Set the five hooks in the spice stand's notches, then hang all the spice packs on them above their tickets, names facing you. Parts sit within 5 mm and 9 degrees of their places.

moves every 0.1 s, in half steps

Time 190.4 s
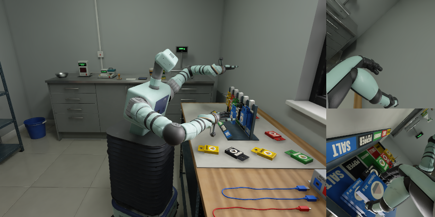C519 R600604507600500498502500600051t513507604i518570605m503571605e511591427 L636546615600490498496482402066t513500604i518422605m504422605e556559654

R501498498503502500500
R506498499
R512498501
R517498501501500498500
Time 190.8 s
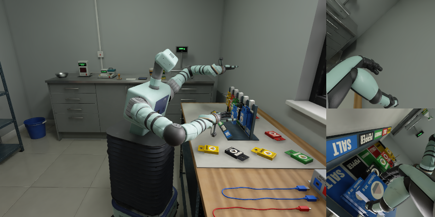C519 R601604507600500497503499600051t513507604i518570605m503571605e512592428 L636546615600490498496482402066t513500604i518422605m504422605e556559654

R521498499
R522500497
R521502499
R517502501
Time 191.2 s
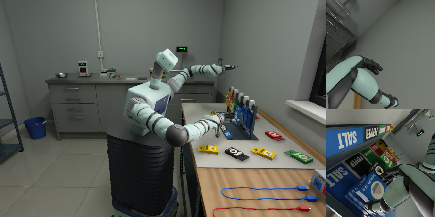C519 R607605507600499497503498600051t513507604i518570605m503571605e514594431 L636546615600490498496482402066t513500604i518422605m504422605e556559654

R513502500
R506500499t501509500i499493500m500497500
R501502498t500503500i500498500m500499500
R498504499t500499500i500501500m500501500
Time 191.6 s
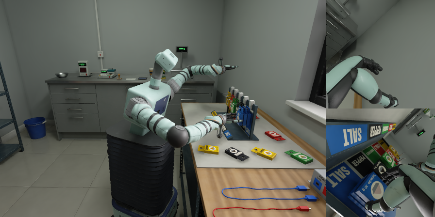C519 R610606507600499497503498600052t513507604i518571605m503571605e515596432 L636546615600490498496482402066t513500604i518422605m504422605e556559654

Rt500499500i500501500
Rt500499500i500502500m500502500
Rt500498500i500502500m500503500
Rt500495500i500506500m500506500
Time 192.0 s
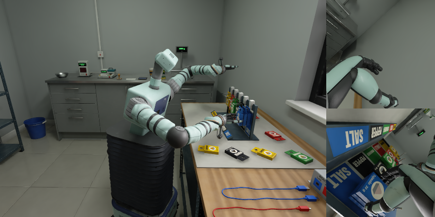C519 R610607507600499497503498600056t513505604i518573605m503573605e515596432 L636546615600490498496482402066t513500604i518422605m504422605e556559654

Rt500495500
hold
Rt500499500
R488496499
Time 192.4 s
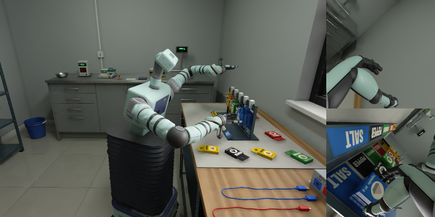C519 R610607507600499497503498600065t513500604i518578605m503578605e515596432 L636546615600490498496482402066t513500604i518422605m504422605e556559654

R477496500
R462492496501500498500e484490485
R454484488e472482474
R455466470e463472469
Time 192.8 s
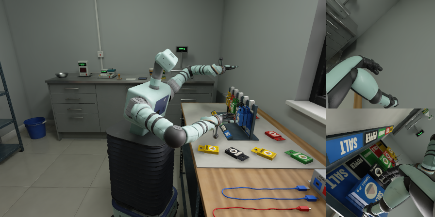C519 R603605505600498497503498600065t513500604i518578605m503578605e511594428 L636546615600490498496482402066t513500604i518422605m504422605e556559654

R462450454e456462466
R472436441e448454465
R478430433e446454469
R481428433e447458474
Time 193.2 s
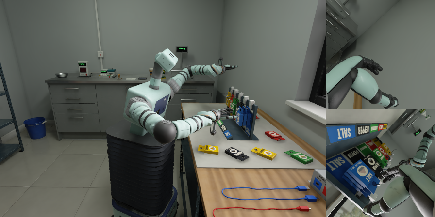C519 R597593493600499497503498600065t513500604i518578605m503578605e500583421 L636546615599490498496482402066t513500604i518422605m504422605e556559654

R485434438e450466479
R488448453e464476488
R492464468e478486493
R495482484e491498496
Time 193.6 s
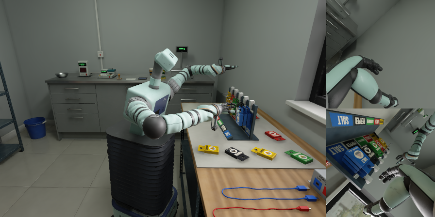C519 R594582483600499497503498600065t513500604i518578605m503578605e491577417 L636546615599490498496482402066t513500604i518422605m504422605e556559654

Re497502498
hold
R497494500
hold
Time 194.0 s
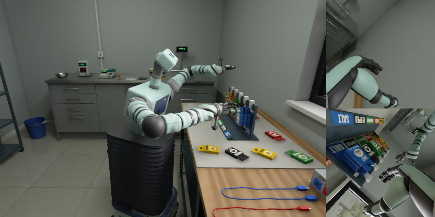C519 R594582482600498497503498600065t513500604i518578605m503578605e490576417 L636546615600490498496482402066t513500604i518422605m504422605e556559654

B502495503
B505488508
B508479513
B511470518
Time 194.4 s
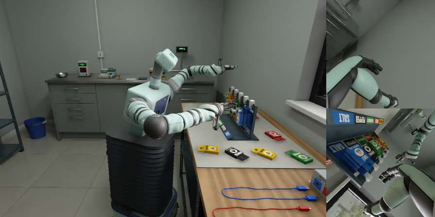C519 R595581480600499499501498600065t513500604i518578605m503578605e493577412 L635547614600490500498482402066t513500604i518422605m504422605e553559650

L494492491501500498500 B514462523
L495494494 B517455527
B519449530
B521445533
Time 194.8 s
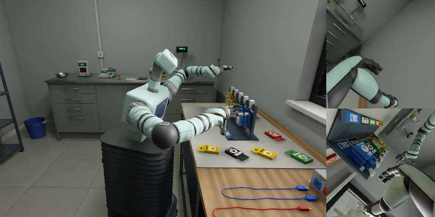C519 R599581470600498507493498600065t513500604i518578605m503578605e502577394 L627546606599490508506482402066t513500604i518422605m504422605e544559636

B523441536
B525438538
B525436539
B525437539
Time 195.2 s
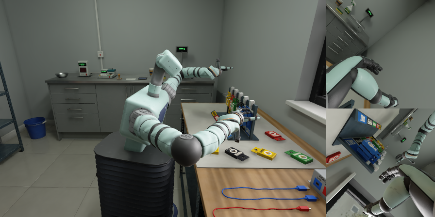C519 R606582456598498518481498598065t513500604i518578605m503578605e519577371 L619546595598490519517482403066t513500604i518422605m504422605e532559616

B525438538
B524439537
B522443535
B521448532
